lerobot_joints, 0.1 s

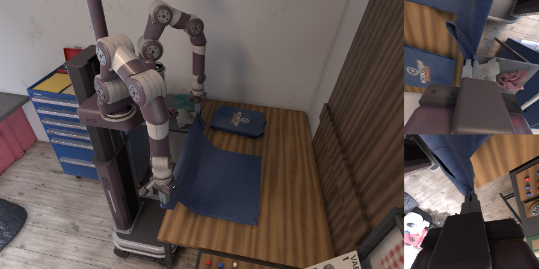R joints 34 25 75 81 44 -1 -148, 263 -329 998, 0 -1 -100, 94 -34 0, 4. L joints 33 23 78 79 18 0 -141, 262 322 997, 0 0 -100, -100 0 0, 5. Torso joints 986. Base. Camera 505 -928 1865, -13 76 -64, 98 19 3
{"right_j1.pos": 33.9, "right_j2.pos": 24.8, "right_j3.pos": 75.1, "right_j4.pos": 80.5, "right_j5.pos": 44.4, "right_j6.pos": -0.6, "right_j7.pos": -148.1, "right_grip.pos": 4, "left_j1.pos": 33.0, "left_j2.pos": 23.0, "left_j3.pos": 78.1, "left_j4.pos": 78.9, "left_j5.pos": 18.2, "left_j6.pos": 0.2, "left_j7.pos": -141.2, "left_grip.pos": 5, "t1.pos": 985.6, "forward.pos": 0.0, "left.pos": 0.0, "turn_left.pos": 0.0}

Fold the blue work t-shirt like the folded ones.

{"right_j1.pos": 33.4, "right_j2.pos": 26.4, "right_j3.pos": 73.0, "right_j4.pos": 81.4, "right_j5.pos": 44.8, "right_j6.pos": -1.0, "right_j7.pos": -147.9, "right_grip.pos": 0, "left_j1.pos": 32.6, "left_j2.pos": 24.7, "left_j3.pos": 75.8, "left_j4.pos": 80.0, "left_j5.pos": 18.4, "left_j6.pos": -0.3, "left_j7.pos": -141.0, "left_grip.pos": 7, "t1.pos": 985.6, "forward.pos": -17.9, "left.pos": 0.1, "turn_left.pos": 0.0}
